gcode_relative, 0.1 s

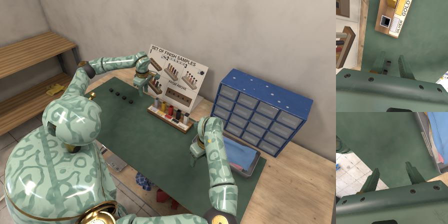R 505 -162 162, -1 0 -100, 100 0 -1, 66. L 509 356 141, 1 0 -100, -89 -46 -1, 35. Base. Camera 137 -433 884, 40 57 -72, 85 -53 5

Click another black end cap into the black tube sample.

T2 G91 G1 X-9.2 Y15.5 Z-9.0 A0.1 B0.5 C0.4 S34.9
